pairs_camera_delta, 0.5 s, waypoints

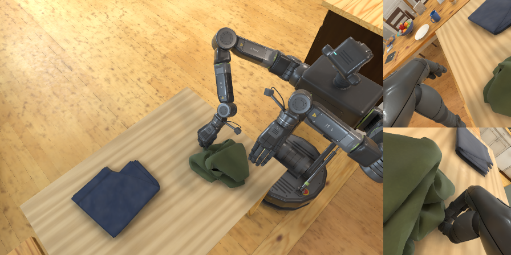R 76 89 1344, -3 55 83, -81 47 -34, 0, tips 16 35 124, 22 50 125, 5 48 125, -12 47 122, -27 49 110. L 254 75 993, 1 53 85, 72 -59 36, 96, tips 15 12 123, 21 -106 124, 4 -106 125, -13 -107 122, -28 -104 102. Base. Camera 1965, -1 -53 -85

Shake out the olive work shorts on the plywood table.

R: position x=-1 y=-18 z=-19 rotation rx=-1.5 ry=-1.5 rz=+0.9 thumb thumb_x=+5 thumb_y=+43 thumb_z=-24 index index_x=-4 index_y=-26 index_z=-14 middle middle_x=+0 middle_y=-13 middle_z=-7 ring ring_x=+0 ring_y=+0 ring_z=+0 little little_x=+0 little_y=+0 little_z=+0 | L: position x=+1 y=-1 z=+0 rotation rx=+0.0 ry=-0.1 rz=+0.1
